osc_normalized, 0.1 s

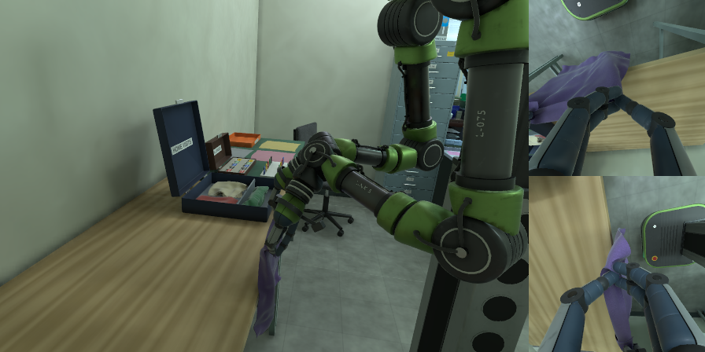R 366 -117 944, 13 -1 -99, -99 7 -13, 0, tips 0 -6 144, 12 3 146, -12 3 146. L 363 72 946, 26 -11 -96, 39 92 0, 0, tips 0 6 143, 12 -2 146, -12 -1 145. Base. Camera 291 768 1356, 14 -94 -31, -99 -16 5

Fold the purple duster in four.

[0.028, -0.004, -0.013, 0.003, 0.014, -0.003, 1.00, 0.000, 0.000, 0.000, 0.000, 0.000, 0.000, 0.000, 0.000, 0.000, 0.035, -0.007, -0.019, 0.000, 0.000, 0.000, 1.00, 0.000, 0.000, 0.000, 0.000, 0.000, 0.000, 0.000, 0.000, 0.000, 0.000, 0.000, 0.000]
